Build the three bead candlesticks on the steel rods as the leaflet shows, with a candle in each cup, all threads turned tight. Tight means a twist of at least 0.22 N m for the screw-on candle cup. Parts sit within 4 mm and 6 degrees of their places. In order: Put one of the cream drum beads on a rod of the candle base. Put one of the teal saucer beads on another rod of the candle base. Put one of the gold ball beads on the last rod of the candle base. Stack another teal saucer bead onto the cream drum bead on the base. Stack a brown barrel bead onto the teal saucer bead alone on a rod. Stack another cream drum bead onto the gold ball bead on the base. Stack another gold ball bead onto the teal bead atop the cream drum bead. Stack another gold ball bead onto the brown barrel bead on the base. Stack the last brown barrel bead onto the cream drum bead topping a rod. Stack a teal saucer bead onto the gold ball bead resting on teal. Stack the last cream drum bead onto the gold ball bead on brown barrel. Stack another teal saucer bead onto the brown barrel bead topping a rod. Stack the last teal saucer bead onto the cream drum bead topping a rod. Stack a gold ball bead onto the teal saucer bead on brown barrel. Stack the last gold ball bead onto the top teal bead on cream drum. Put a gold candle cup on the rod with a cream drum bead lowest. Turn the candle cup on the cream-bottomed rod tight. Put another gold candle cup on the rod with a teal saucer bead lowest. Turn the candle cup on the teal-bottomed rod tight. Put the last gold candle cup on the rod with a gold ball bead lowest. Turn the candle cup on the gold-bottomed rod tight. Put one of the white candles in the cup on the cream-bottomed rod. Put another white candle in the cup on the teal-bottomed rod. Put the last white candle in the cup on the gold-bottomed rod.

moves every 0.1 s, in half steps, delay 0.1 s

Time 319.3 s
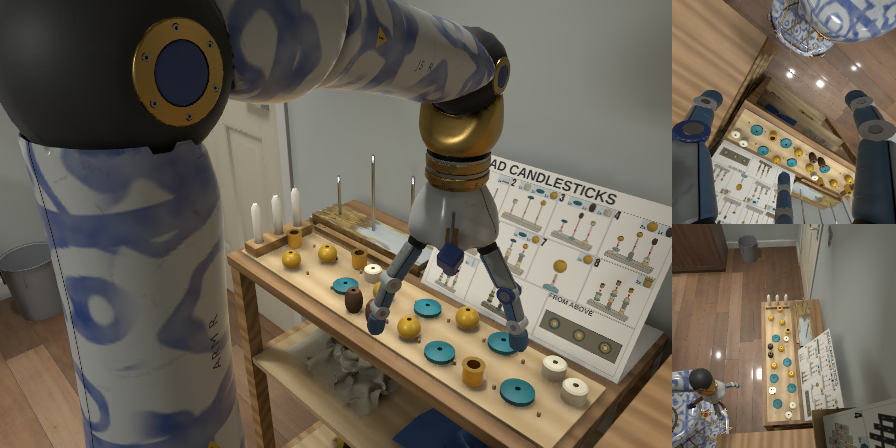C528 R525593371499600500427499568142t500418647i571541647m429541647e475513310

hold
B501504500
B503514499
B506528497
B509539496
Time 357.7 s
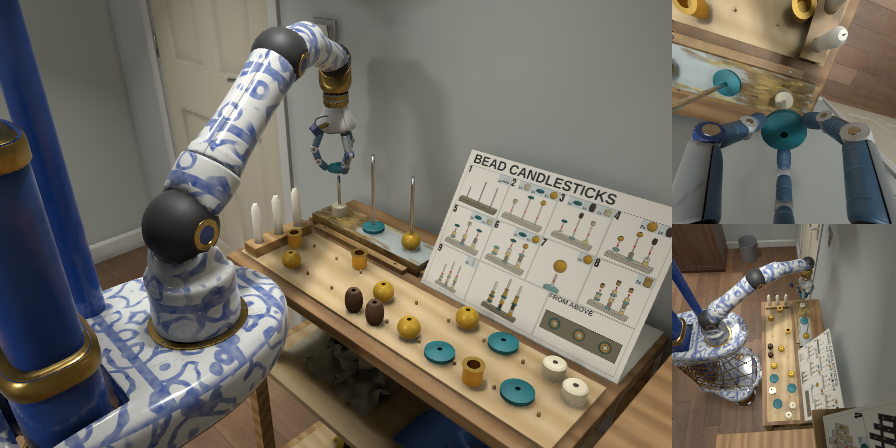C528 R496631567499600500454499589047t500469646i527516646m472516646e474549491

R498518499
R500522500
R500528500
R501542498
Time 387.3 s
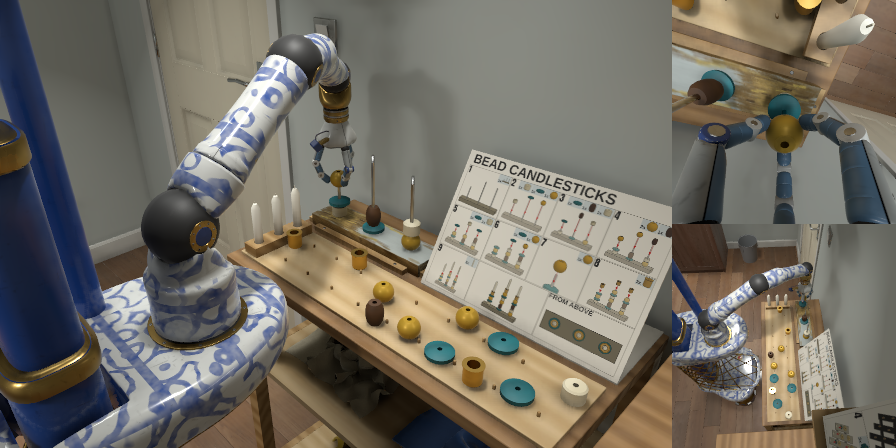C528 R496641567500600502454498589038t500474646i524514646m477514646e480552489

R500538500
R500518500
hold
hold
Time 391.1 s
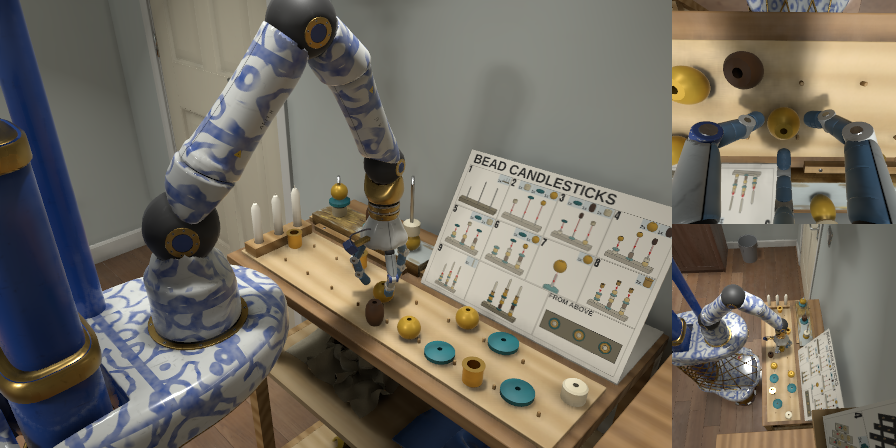C528 R517660482499600500479500598051t500467646i529517646m471517646e486530447

R500526500t500503500i497498500m503498500
R500514500t500499501i501501501m499501501
Rt500501500i497498500m503498500
R500500500t500499501i501501501m499501501
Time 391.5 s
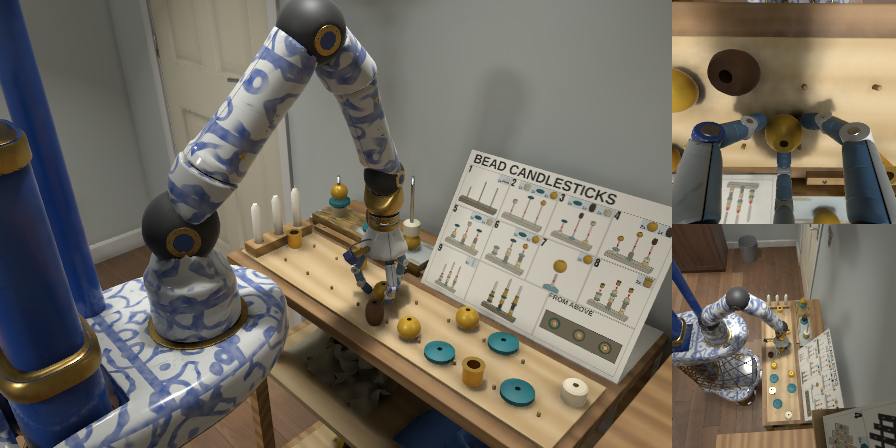C528 R517665482499600500479500598046t500469646i527515646m473515646e490533450

Rt500502500i499499500m501499500
Rt500504500i496498500m504498500
Rt500505500
Rt500504500i496498500m504498500
Rt500501499i499499499m502499499
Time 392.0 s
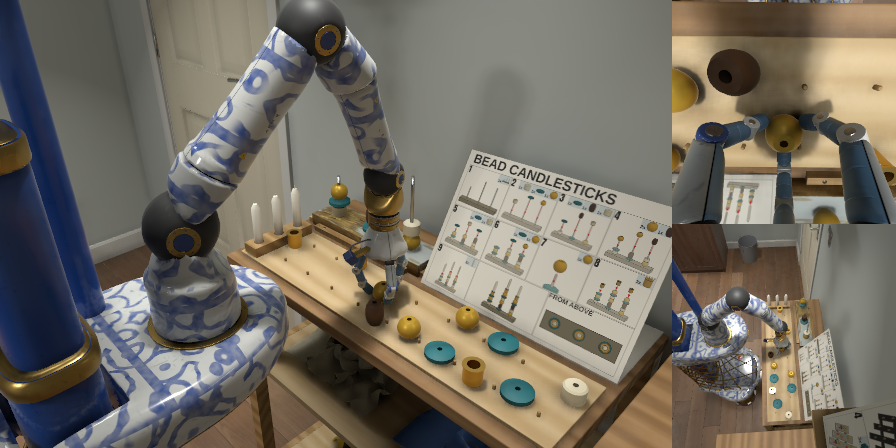C528 R517665482499600500479500598040t500472647i524514647m476514647e490533450

Rt500504498i494497497m506496497
Rt500507497i490494496m510494496
Rt500508497i489494496m511494496
R500496500
R499478502m510494496
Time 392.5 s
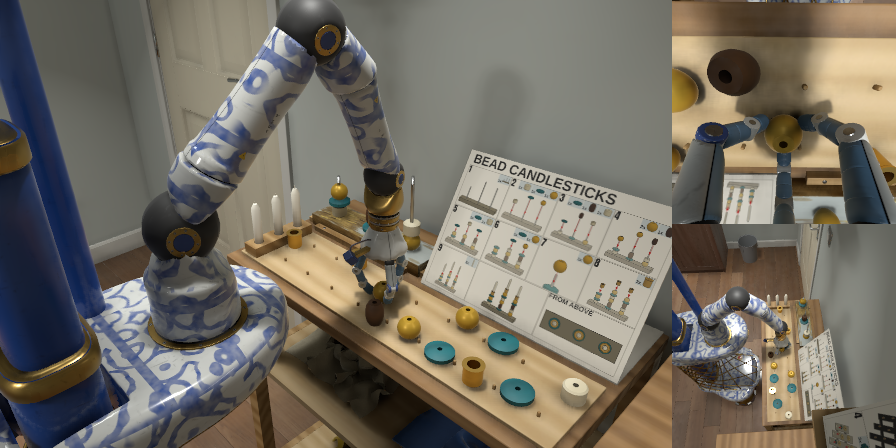C528 R517665482499600500479500598038t500472646i523513646m477514646e489533450

R498458508500498500500i491495497e481480478
R498438523500496500500
R497424540500494500500
R495416553499492502500
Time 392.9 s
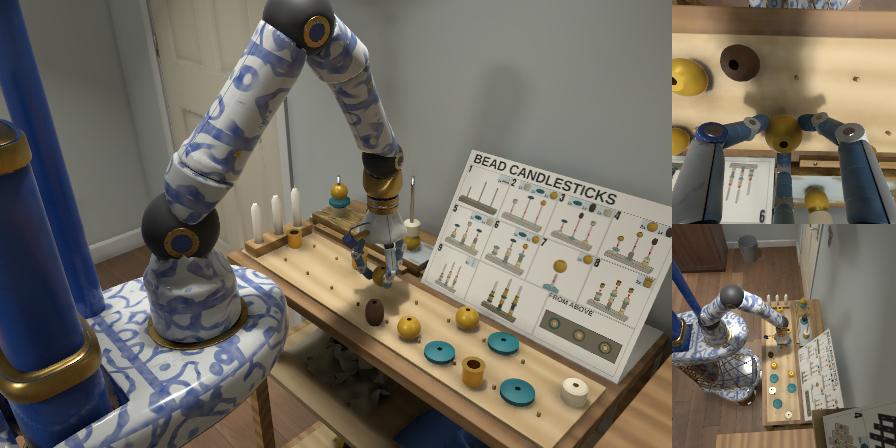C528 R516653487500600500476500597038t500472646i523513646m477514646e483528446

R496414560499492502500
R496414565502492501500
R495416568502490501500
R495420573500488500500
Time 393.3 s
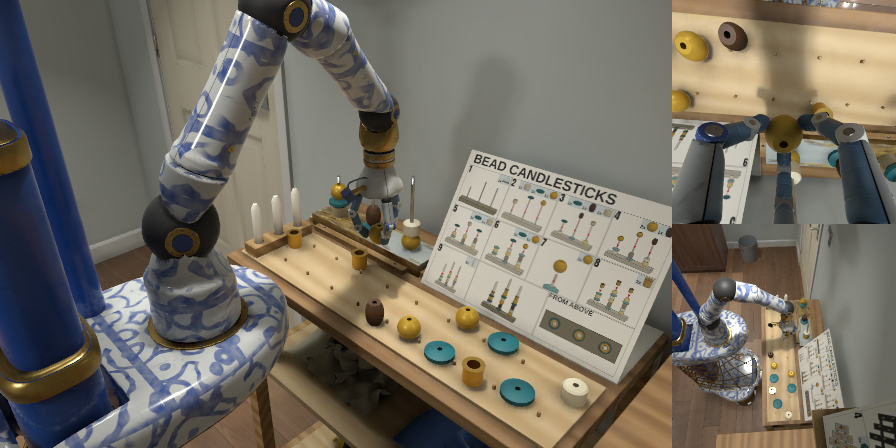C528 R515637498500600500471500596038t500473646i523513646m477514646e478524446

R499424574499488502500
R499426579499490502500
R499428579500490500500
R499434583500490500500
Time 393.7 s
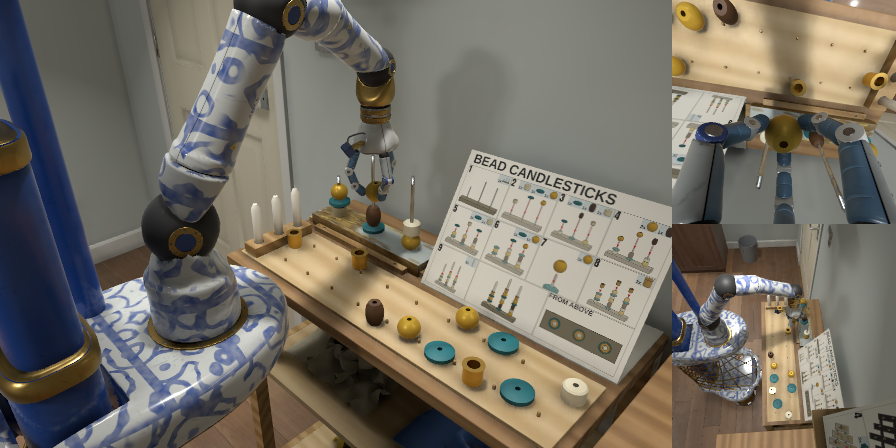C528 R515619516499600499463500593038t500473646i523513646m477514646e476525452

R501440589502490501500
R503450594502490501500
R505460595500492500500
R505476584500494500500
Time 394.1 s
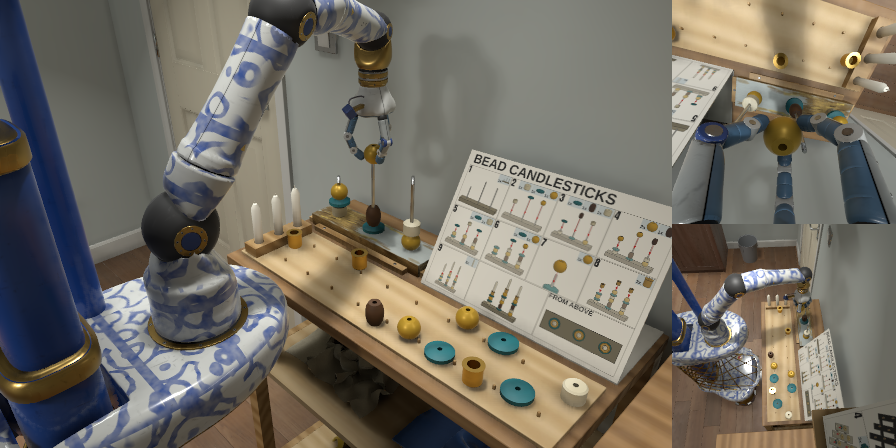C528 R515609532499600500457500590037t500473646i521512646m477514646e479529459

R506492569501496498500t500508498m509492496
R504504544501496498500
R501508522
R501506507
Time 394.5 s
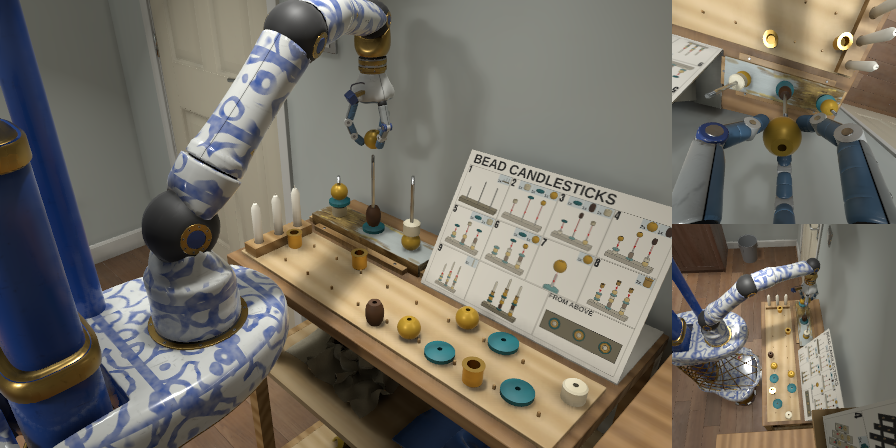C528 R516607544499600499454500589036t500472646i521512646m477514646e483537470

R501502503
hold
Ri493496497m509491496
hold
R498508499
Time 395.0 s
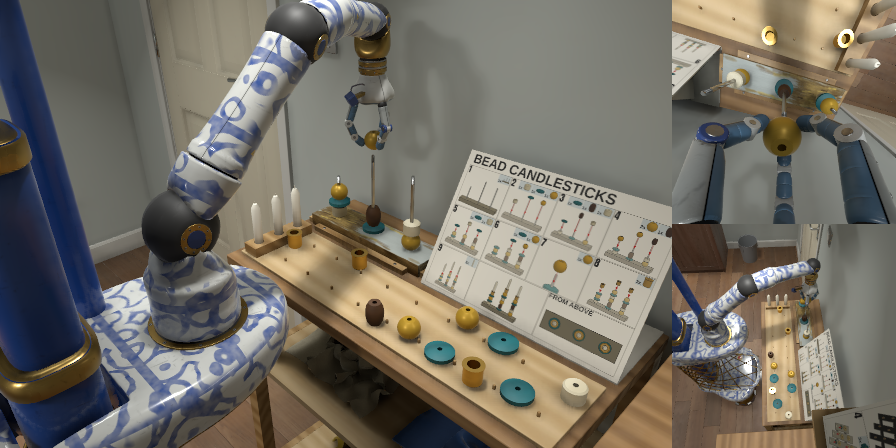C528 R516608545499600500454500589036t500472646i521512646m477513646e483538471

R496516498
R496522498501500498500
R498524499
R498532499
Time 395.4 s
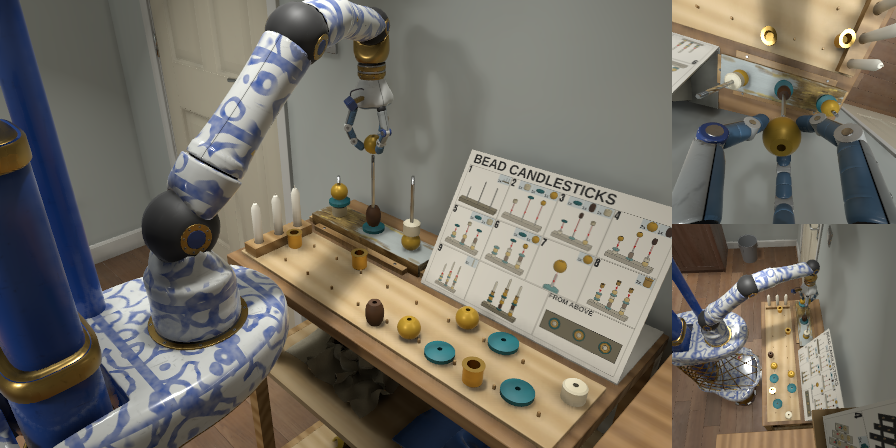C528 R515611545500600500454500589036t500472646i521512645m477513646e483538471

R500542500
R500560500
R500574500
R500580500
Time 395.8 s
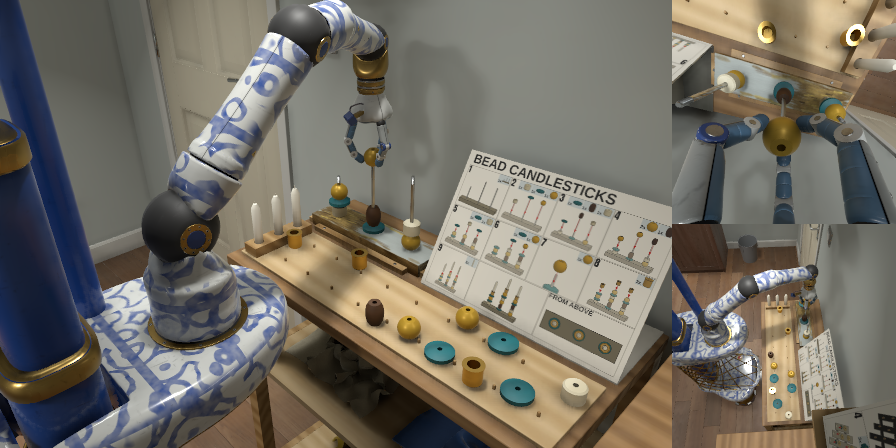C528 R515622545500600500454500589036t500472646i521512645m477513646e485540472

R500576500t500509497i495496498m509491496
R500560500
R500540500
R501520498
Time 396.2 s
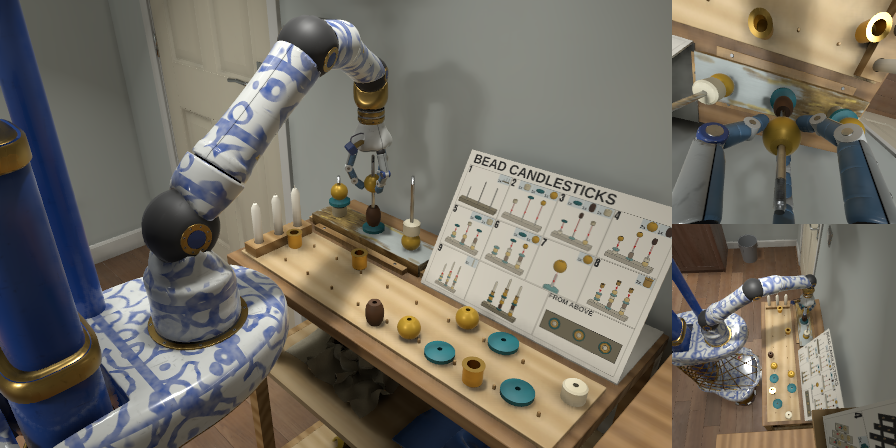C528 R515635545500600500454500589036t500472646i521512645m476513646e487543474

hold
R500500500
hold
Rt500507498i496497499m507493497
R500498500t500502499i499499499m502498499
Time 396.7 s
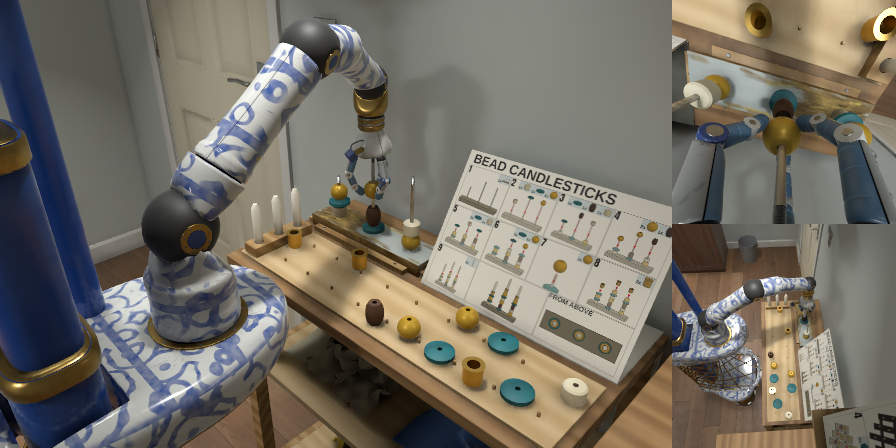C528 R515638545500600500454500589036t500472646i521512646m476513646e487544475

R500492500t500499500i501500500m499500500
R500472500t500499500i501501500m499501500
R501446498t500498500i502501500m498501500
R501418498t500498500i502501500m498501500
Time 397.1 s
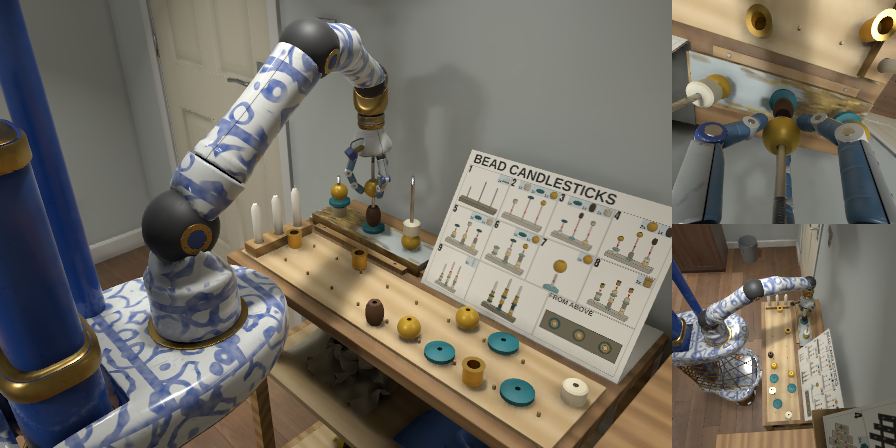C528 R515634545500600500454500589040t500470647i522513646m475514646e486542473

R501404498i502501500
R504410495499502502500i503502500
R510428489m499501500
R514458474i503502501e503486475
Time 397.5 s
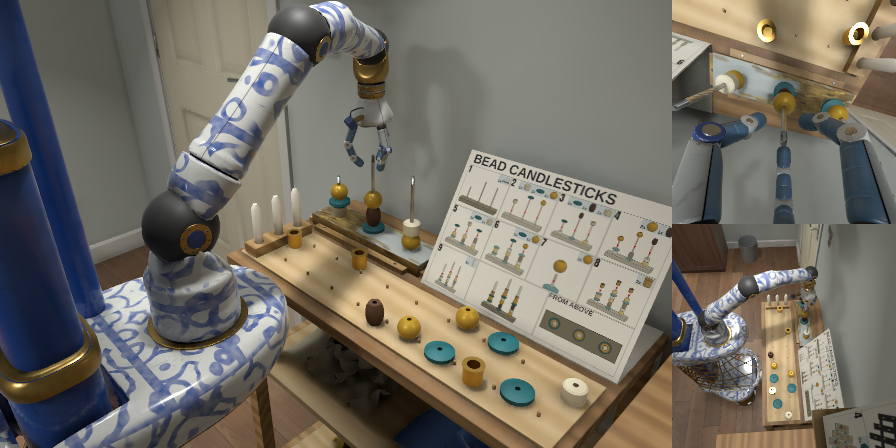C528 R515618544500600500454500589044t500469647i524514646m473515646e484538471

R515484454
R515512430500502500500
R509530414
R503542402500504500500
